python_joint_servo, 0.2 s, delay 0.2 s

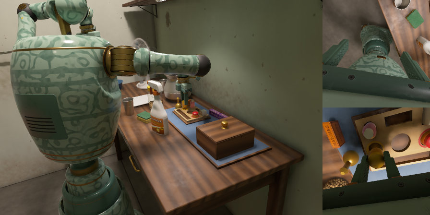R joints 80 58 -84 91 108 -95 114, 514 -358 77, -1 -1 -100, -78 -62 1, 31. L joints 149 28 -103 119 163 -97 112, 341 78 389, 0 0 -100, 0 -100 0, 110. Torso joints 270. Base. Camera -656 -639 560, 86 32 -39, 31 -95 -9
right.servo_j([1.401, 1.009, -1.468, 1.593, 1.878, -1.661, 1.990])
right.gripper.move(0.031)
left.servo_j([2.607, 0.482, -1.804, 2.070, 2.842, -1.695, 1.953])
left.gripper.move(0.110)
torso.move(0.270)
base.move(0.000, 0.000, 0.000)

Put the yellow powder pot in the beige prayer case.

right.servo_j([1.394, 1.007, -1.467, 1.588, 1.869, -1.650, 1.982])
right.gripper.move(0.029)
